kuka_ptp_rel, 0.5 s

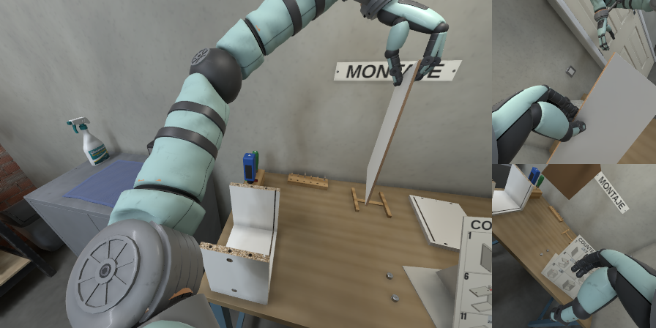R joints 65 97 -19 133 139 -89 50, 324 -218 385, 0 0 -100, 77 64 0, 62, tips 13 2 104, 18 77 105, 4 76 105. L joints 116 65 -72 64 -79 110 110, 484 191 527, -2 -8 -100, -29 96 -7, 0, tips 13 -34 103, 18 -46 104, 4 -45 104. Torso joints 322. Base. Head 53 31. Camera 74 74 592, 49 68 -54, 80 -60 -4

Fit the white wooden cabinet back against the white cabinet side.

R: PTP_REL {A1 0.23, A2 -0.43, A3 -0.33, A4 -0.21, A5 -0.20, A6 -0.29, A7 0.17}
R: GRIP(62.4)
L: PTP_REL {A1 -0.06, A2 -0.24, A3 -0.12, A4 -0.48, A5 -0.05, A6 0.13, A7 -0.34}
SET_base({forward -61.1, left 0.6, turn_left 13.84})
